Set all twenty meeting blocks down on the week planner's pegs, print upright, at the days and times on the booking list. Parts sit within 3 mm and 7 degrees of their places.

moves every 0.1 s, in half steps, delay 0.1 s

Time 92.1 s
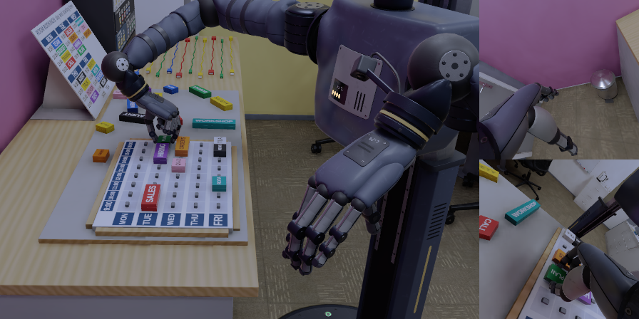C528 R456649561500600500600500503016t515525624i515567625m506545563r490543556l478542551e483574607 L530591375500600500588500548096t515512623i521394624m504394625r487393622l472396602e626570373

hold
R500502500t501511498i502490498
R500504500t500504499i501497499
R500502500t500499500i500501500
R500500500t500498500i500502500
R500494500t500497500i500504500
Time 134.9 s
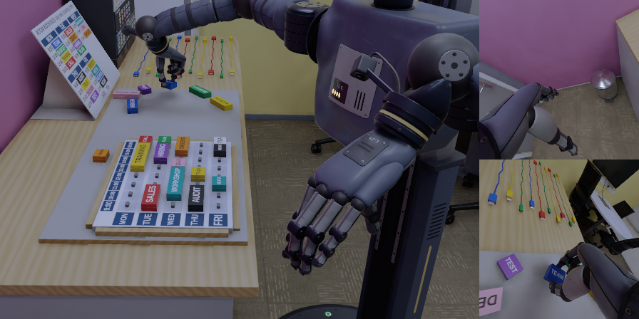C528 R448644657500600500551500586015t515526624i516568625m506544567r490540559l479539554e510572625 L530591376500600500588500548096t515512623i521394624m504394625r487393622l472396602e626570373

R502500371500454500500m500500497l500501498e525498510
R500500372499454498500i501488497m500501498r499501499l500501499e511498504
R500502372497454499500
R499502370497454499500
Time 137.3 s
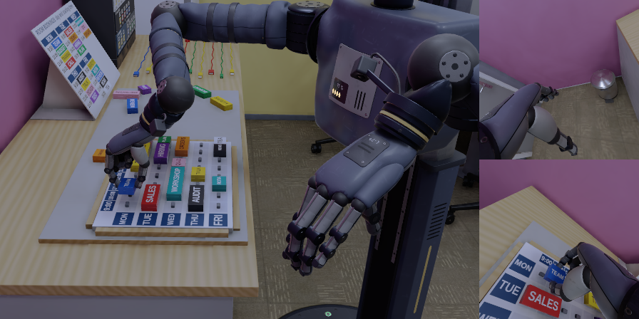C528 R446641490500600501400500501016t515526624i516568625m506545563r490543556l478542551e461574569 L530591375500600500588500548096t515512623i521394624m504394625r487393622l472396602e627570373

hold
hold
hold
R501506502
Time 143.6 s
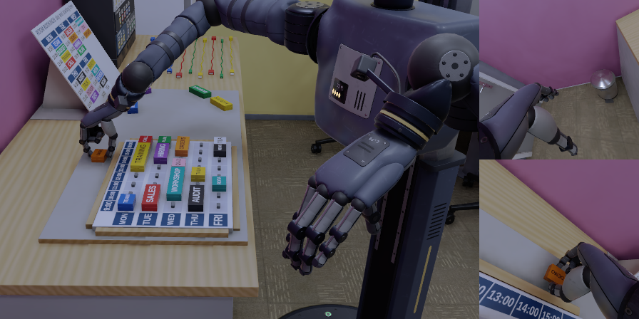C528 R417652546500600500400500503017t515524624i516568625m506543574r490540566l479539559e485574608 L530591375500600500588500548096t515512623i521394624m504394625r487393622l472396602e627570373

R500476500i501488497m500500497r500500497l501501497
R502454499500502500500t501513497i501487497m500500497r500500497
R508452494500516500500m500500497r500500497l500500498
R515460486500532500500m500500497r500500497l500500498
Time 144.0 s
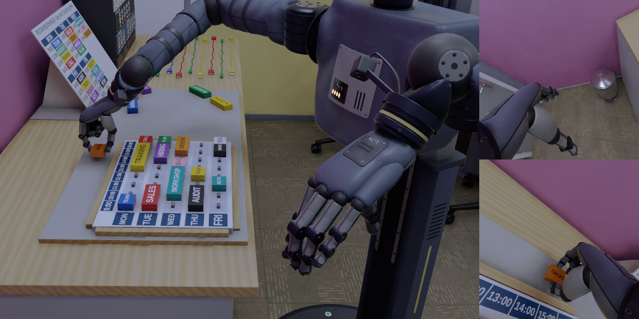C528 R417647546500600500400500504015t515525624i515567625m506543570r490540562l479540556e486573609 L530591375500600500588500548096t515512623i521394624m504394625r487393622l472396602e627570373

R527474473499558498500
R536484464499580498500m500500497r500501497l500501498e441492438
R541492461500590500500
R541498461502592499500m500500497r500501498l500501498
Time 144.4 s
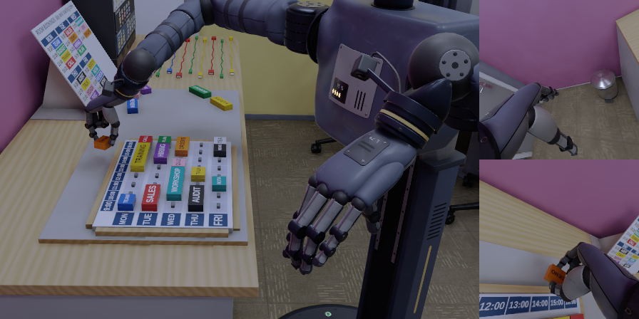C528 R423640541500600499410501544015t515525624i515567625m507543566r490540559l479540553e479572602 L531591376500600500588500548096t515512623i521394624m504394625r487393622l472396602e627570373

R543502460502592499500
R543502460502592499500m500501498r499501499e452500410
R543502460501590497500e459482411
R543500460501590497500e468466415 Le503498501
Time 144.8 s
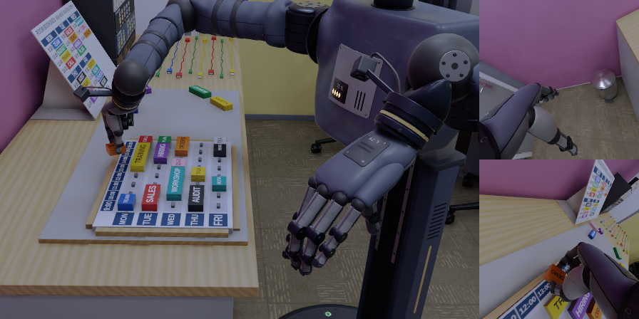C528 R432640533499600499459501591015t515525624i515567625m507544563r490542557l478541552e467573583 L530591375500600500588500548096t515512623i521394624m504394625r487393622l472396602e627570373

R544500462502592499500t501514497m500501500r500501499l500501499e477462424
R542500463502594499500e484466434
R541500461499592498500e491474451
R539500462499592498500e495494473
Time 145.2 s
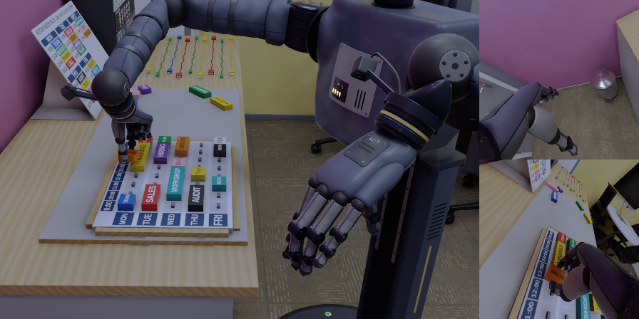C528 R441640524499600500527500596016t515526624i515567625m507545563r490542556l478542551e461565567 L531591375500600500588500548096t515512623i521394624m504394625r487393622l472396602e627570373

R541498461499592498500e498506492
R541500461499592498500e501508506
R542504463500594500500
R540508464500590500500
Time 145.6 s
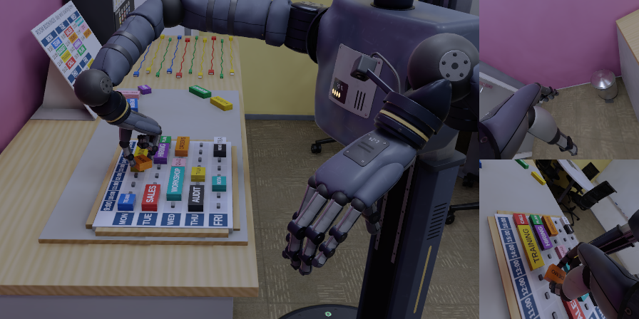C528 R450640515500600500582500557016t515526624i515567625m507545563r490543556l478542551e460565564 L530591375500600500588500548096t515512623i521394624m504394625r487393622l472396602e627570373

R532510470497572499500e506522535
R523510479497552499500
R512506489497528499500
hold
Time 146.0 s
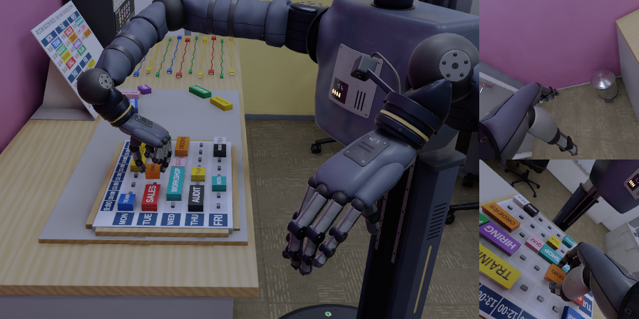C528 R457642509500600501600500506016t515526624i515567625m507545563r490543556l478542551e462569570 L530591375500600500588500548096t515512623i521394624m504394625r487393622l472396602e627570373

hold
hold
R499508503500498500500
R499516503500496500500
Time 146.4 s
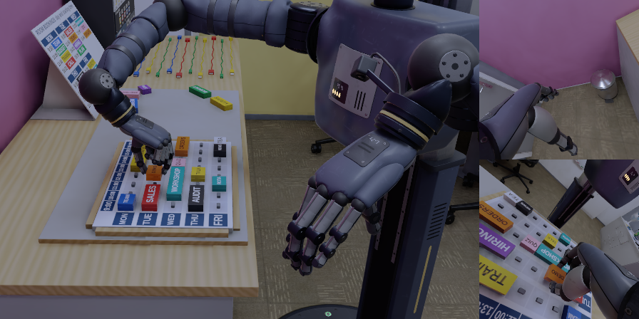C528 R458642508500600500600500503016t515526624i515567625m507545563r490543556l478542551e462569571 L531591375500600500588500548096t515512623i521394624m504394625r487393622l472396602e627570373

R501522502
R500524500
R500522500
R500516500
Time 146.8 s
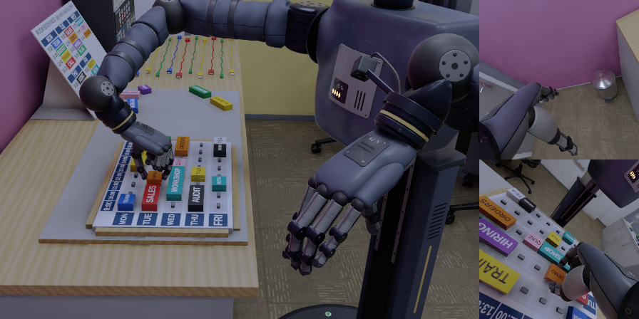C528 R457646509500600500600500504016t515526624i515567625m507545563r490543556l478542551e462571570 L530591375500600500588500548096t515512623i521394624m504394625r487393622l472396602e627570373

R500508500
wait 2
R500502500t500507499i501493499
R500504500t500501500i500500501
R500502500t500499500i500501500
R500500500t500497500i500503500
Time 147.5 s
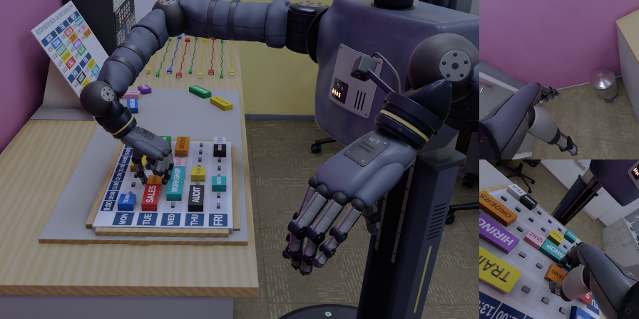C528 R457648509500600500600500504017t515525624i515568626m507545563r490543556l478542551e462572570 L531591375500600500588500548096t515512623i521394624m504394625r487393622l472396602e627570373

R500494500t500497500i500504500
R500484500i500503500
R503474501i500503500
R500470504t500499500m500499503r500499502l500499501
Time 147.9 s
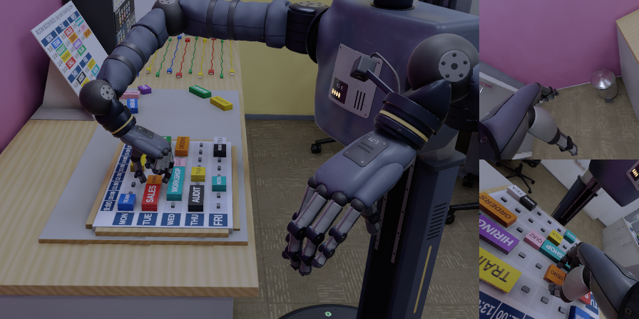C528 R457647509500600500600500504021t515522624i515571626m507545563r490543556l478542551e462571570 L530591375500600500588500548096t515512623i521394624m504394625r487393622l472396602e627570373

R496474522500492500500m500499507r500497503l501497503
R490482546500482500500m500498507r500498506l500499503
R480490584500468500500m500500506r500499504l500500504
R475496618502456499500m500500504r500500503l501499505
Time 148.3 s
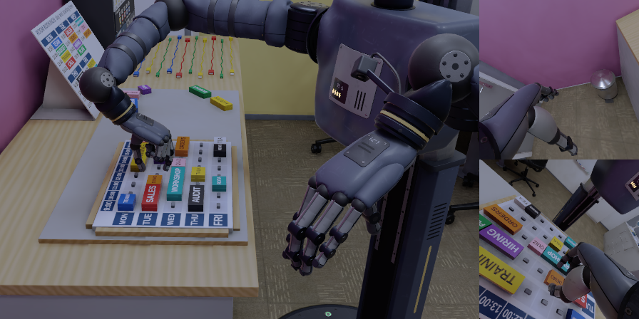C528 R456642514500600500599500511022t515521624i515573626m507544569r490540560l478540553e463569574 L531591375500600500588500548096t515512623i521394624m504394625r487393622l472396602e627570373

R473498633502450499500r500500502l500500503e529486566
R473500633500448500500m500500502r500500502l500500502
R472498631500450500500r500500502l500500502
R472498631503450501500r500500502l501500501
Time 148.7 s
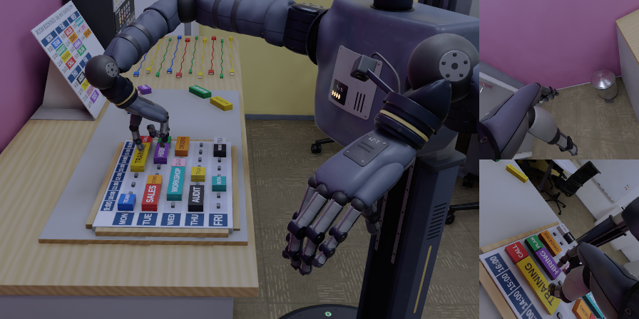C528 R451641541500600499589500545022t515521624i515573626m507543573r490540563l478540558e469567588 L531591376500600500588500548096t515512623i521394624m504394625r487393622l472396602e626571373

R473500633503450501500r500500502l501500501
R471502633503450501500l501499501e551502566
R471502633503448501500l500499501
R472500631503448501500
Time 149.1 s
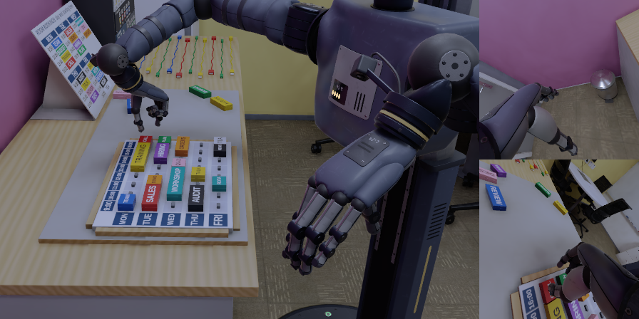C528 R445641570500600499566501575022t515521624i515573626m507543574r490540566l479540559e480568604 L530591375500600500588500548096t515512623i521394624m504394625r487393622l472396602e626570373

R472500631503450501500
R470500632501450502500
R471500633501448502500
R471500633501448502500
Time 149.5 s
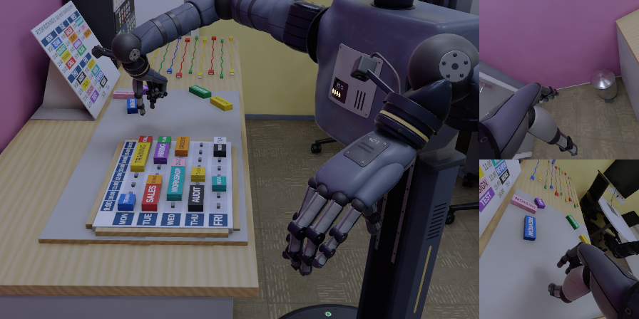C528 R440641599501600499533501594022t515521624i515573626m507543574r490540566l479539560e496571617 L531591375500600500588500548096t515512623i521394624m504394625r487393622l472396602e627570373

R471500633503450501500e574524536
R471500633504450503500e569524530
R470500632502448504500e564520524
R471500633501448502500e551512517
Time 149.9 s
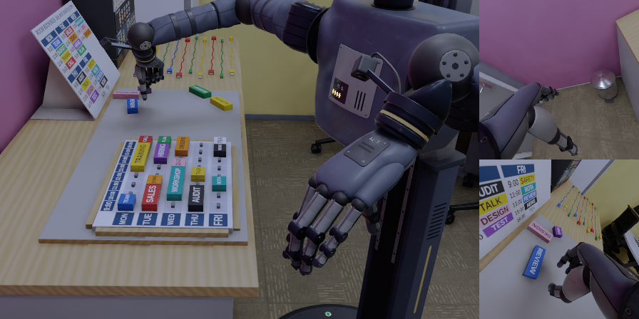C528 R434641629501600499495501600022t515521624i515573626m507543574r490540566l479539560e511576625 L531591375500600500588500548096t515512623i521394624m504394625r487393622l472396602e627570373

R471506633501448502500e530508510
R471512629502450504500e513504504
R476518604502460504500e497500499
R483520573502472504500e491500496
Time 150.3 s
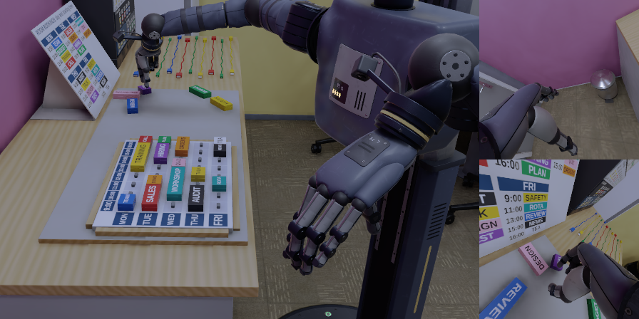C528 R428643657501600499457502590022t515521624i515573626m507543574r490540566l479539560e518578627 L531591375500600500588500548096t515512623i521394624m504394625r487393622l472396602e627570373

R490510539502486504500
hold
R498498501
hold
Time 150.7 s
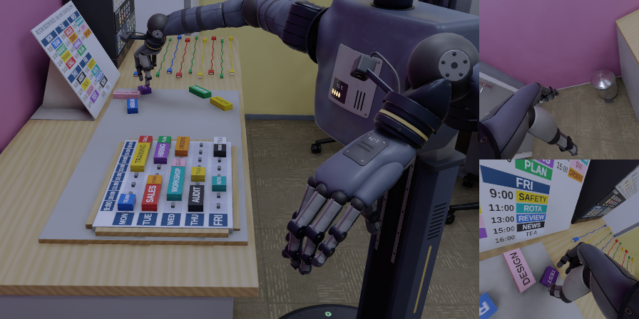C528 R427645668501600500446501584022t515521624i515573626m507543574r490540566l479539560e516578626 L530591376500600500588500548096t515512623i521394624m504394625r487393622l472396602e627570373

R498502501t500496500i500503500
R498516501t500491500i500508500
R498530501t500492500
R500530500
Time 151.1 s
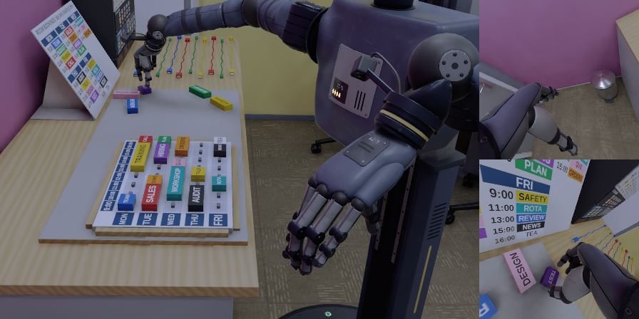C528 R426647668500600500446500584028t515517624i515576626m507544574r490540566l479539560e516578626 L531591375500600500588500548096t515512623i521394624m504394625r487393622l472396602e627570373

R499524498
R500514500
hold
hold
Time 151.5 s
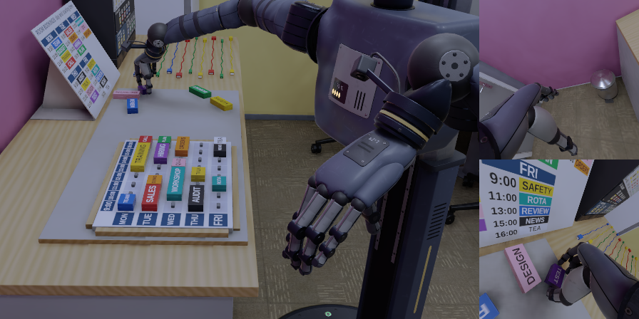C528 R426652668500600500446500584035t515513624i515581626m507544574r490540566l479539560e513577626 L530591375500600500588500548096t515512623i521394624m504394625r487393622l472396602e627570373

hold
Rt500510500i500492500
Rt500513500i500488500
Rt500502500i500498500
Rt501505499i501495499m500500499r500500499l500500499
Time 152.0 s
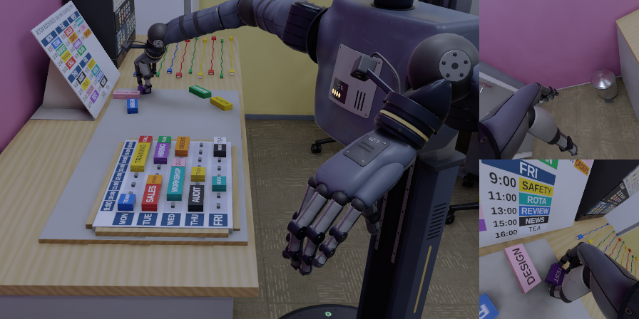C528 R426652668500600500446500584023t515521625i515573626m507544574r490540566l479539560e513577626 L530591375500600500588500548096t515512623i521394624m504394625r487393622l472396602e627570373

Rt501510498i502489498m500500497r500500497l501500497
Rt501516497i502485497
R500486500m500500497r500500497l501501497
R500464500t501515497i501486497m500500497r500500497l501500497
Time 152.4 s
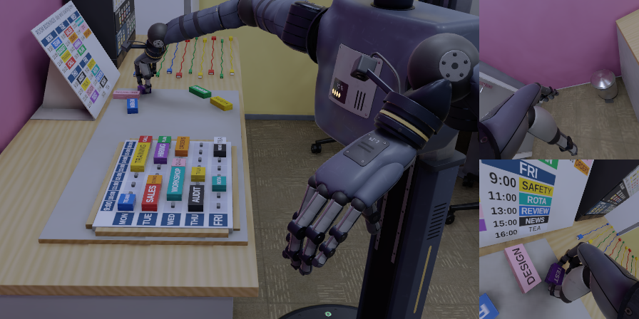C528 R426652668500600500446500584021t515522624i516572625m507544571r490540563l479539557e513577626 L530591375500600500588500548096t515512623i521394624m504394625r487393622l472396602e627570373

R506458490500508500500m500500497r500500497l500500498
R514470475500522500500m500500497r500500497l500500498e516506505
R522486451500544500500m500500497r500501497l500500498e510504502
R534494425500570500500e492498497
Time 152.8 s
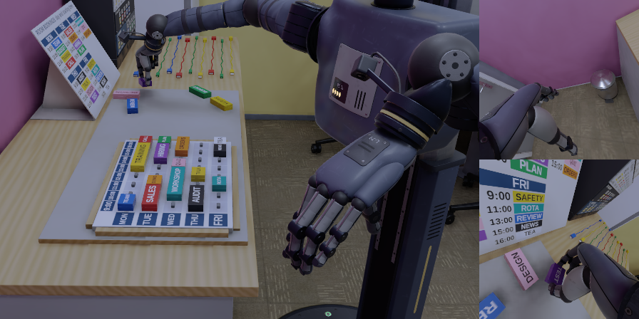C528 R428644664499600500457500590021t515522624i515572625m507544567r490540559l479539554e517578627 L531591375500600500588500548096t515512623i521394624m504394625r487393622l472396602e627570373

R543496409499584498500m500500497r500501498l500501498e476494492
R547498402499588498500e460490487
R547500402499588498500e451486482
R548500404499590498500m500501499r499501499l500501499
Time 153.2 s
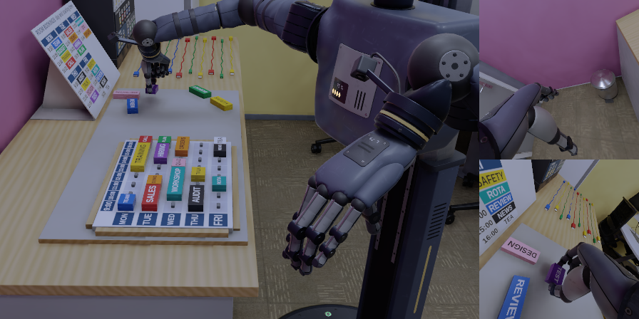C528 R437644644498600500518500598021t515522624i515572625m507544564r490541557l478540552e513577625 L531591375500600500588500548096t515512623i521394624m504394625r487393622l472396602e627570373

R547500402498590496500
R547502402498588496500
R547502402498588496500r500502499
R549500401496590497500
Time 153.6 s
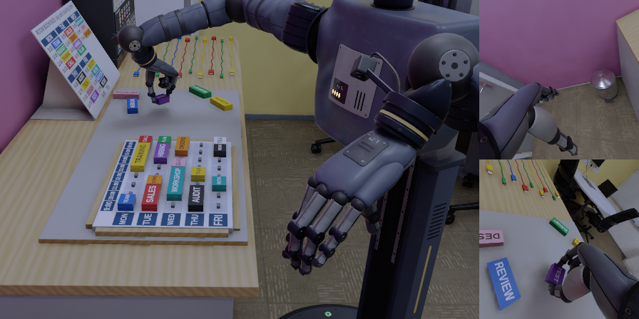C528 R447644622499600501576500565021t515522624i515572625m507545563r490542556l478541551e504574622 L530591375500600500588500548096t515512623i521394624m504394625r487393622l472396602e627570373

R547500402497590499500
R547500402497590499500
R547496402496590497500
R549488403496590497500
